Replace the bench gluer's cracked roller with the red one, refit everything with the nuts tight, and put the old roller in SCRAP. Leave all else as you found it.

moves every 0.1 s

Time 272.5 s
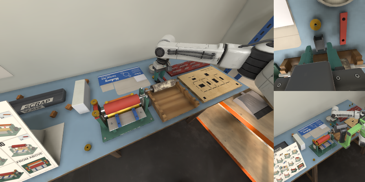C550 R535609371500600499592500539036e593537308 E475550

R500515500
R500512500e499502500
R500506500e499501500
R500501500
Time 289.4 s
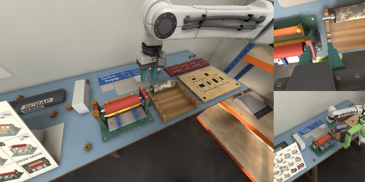C550 R510571331500600499592500538039e593515308 E475550

R519516552e501511501
R519523551e498516503
R518526550501501500500e495517504
R517529548
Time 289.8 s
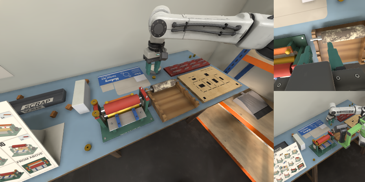C550 R518580353500600499593501538039e592520309 E475550

R517531546
R517534545
R516535544
R514535540e482518506
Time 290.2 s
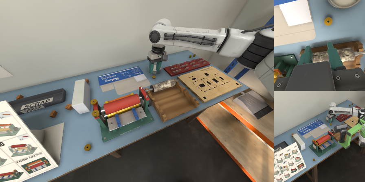C550 R526593372500600499593501537039e587529312 E475550

R512534534e480517506
R508528523e484516504
R503521512e490512502
R501512504e497506501
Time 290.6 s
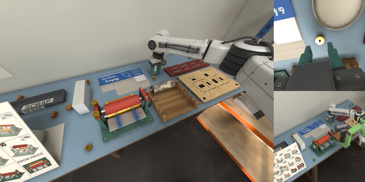C550 R530606383500600499593501537039e580537314 E475550

R500504501
hold
hold
R500506500
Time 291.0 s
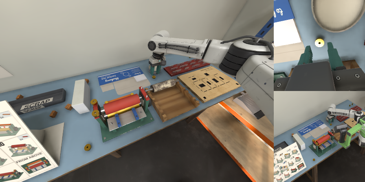C550 R530606383500600500593500537039e580536314 E475550

R500513499
R500517499
R500518500
R500516500
